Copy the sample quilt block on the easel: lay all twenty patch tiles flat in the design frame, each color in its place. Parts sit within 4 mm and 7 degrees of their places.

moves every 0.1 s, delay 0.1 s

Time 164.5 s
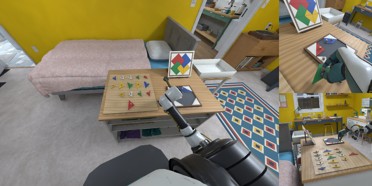C549 R567639366484591538592500539002t515534625i516558626m506544572r490541563l479540557e579623267

R550501495499525499500
R535507496499518499500
R520513497500511499500
R509510498
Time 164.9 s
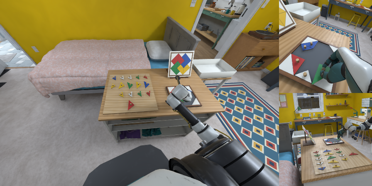C549 R586642364496591540600500509002t515534625i516558626m506544572r490541563l479540557e592613269

hold
hold
hold
R499505501500502500500
R499511502500503501500
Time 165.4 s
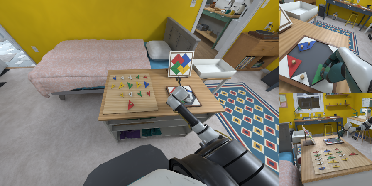C549 R588644364497591541600500507002t515534625i516558626m506544572r490541563l479540557e592613268

R498512501
R499507500
R499504499
R500503499
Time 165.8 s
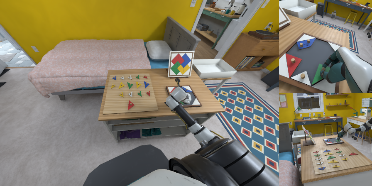C549 R587648365497591541600501504002t515534625i516558626m506544572r490541563l479540557e589616268

R499503498
R498503498t501502499i500498499
Rt500501500i500499500
R498500499t500499500i500501500
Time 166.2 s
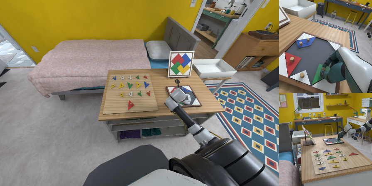C549 R587650364498591541600501504002t515534625i516558626m506544572r490541563l479540557e588617267

Rt500497500i500503500
Rt500495500i499505500
hold
Rt500499500i499504500m500500501r500500501l500500501
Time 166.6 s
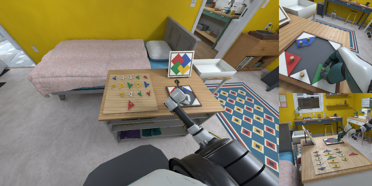C549 R587650364498591541600501504006t515531625i516560626m506544572r490541563l479540557e587617267

R499498499m500500502r500500502
R499496499i500501500
R499489499l500499501
R499480500t500498500i500502500
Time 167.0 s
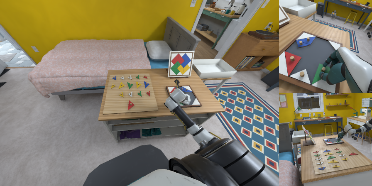C549 R587650364498591541600501504009t515530625i515563626m506544574r490541565l479540558e588617267

R494476502499498500500r500500501
R486476505498495499500
R472484509496490499500
R460491513494486499500
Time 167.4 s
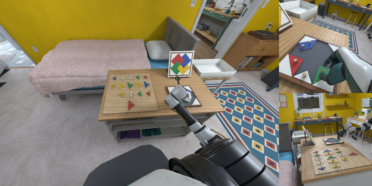C549 R585642365497592540600500507011t515528625i515565626m506544574r490541566l479539559e589615270

R448496517492482498500
R439497521490479497500
R434498522490477496500
R433498522491476496500
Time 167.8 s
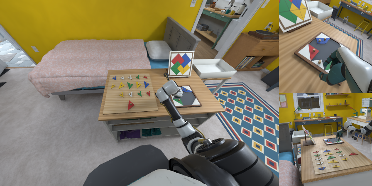C549 R566640371491596528595500530011t515528625i515565626m506544574r490541566l479539559e567625278

R434498521491476495500
R436498521492477494500
R443498518493480495500
R453499514495483496500
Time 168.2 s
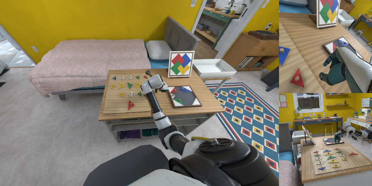C549 R540640380491599512581500559011t515528625i515565626m506544574r490541566l479539559e539625286

R469506509497489497500
R481512505499493498500
R491510501
hold
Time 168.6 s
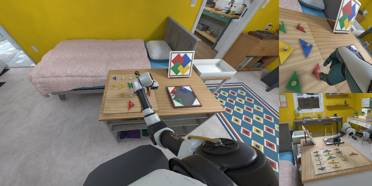C549 R526643384495600505570500572011t515528625i515565626m506544574r490541566l479539559e528622289

R499499499500500500500
hold
hold
R500506499
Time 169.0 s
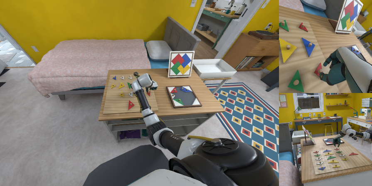C549 R525644384495600505569500573011t515528625i515565626m506544574r490541566l479539559e527622289

R500513499
R501515498
R500509499t500506500i500494500
R500505499
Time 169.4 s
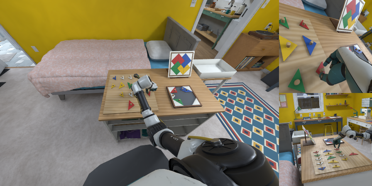C549 R526649384495600505569500573011t515528625i515565626m506544574r490541566l479539559e527623288

Rt500506500i500493500
Rt500505500i501493500
Rt500505500i501493500
Rt501503499i501496498
